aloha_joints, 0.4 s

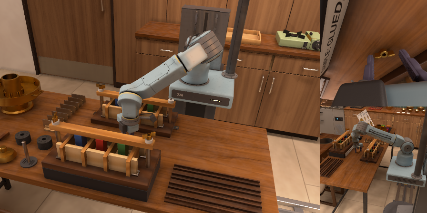R joints -14 68 -54 92 47 66 -40, 596 -169 26, 0 0 -100, -66 -75 0, 53. Torso joints 592. Base. Camera 1417 124 704, -84 -19 -51, -24 97 5
[-0.247, 1.184, -0.944, 1.612, 0.815, 1.147, -0.692, 0.73, 0.592, 0.000, 0.000, 0.000]

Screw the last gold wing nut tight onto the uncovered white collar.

[-0.234, 1.204, -0.928, 1.611, 0.842, 1.123, -0.701, 0.73, 0.592, 0.000, 0.000, 0.000]
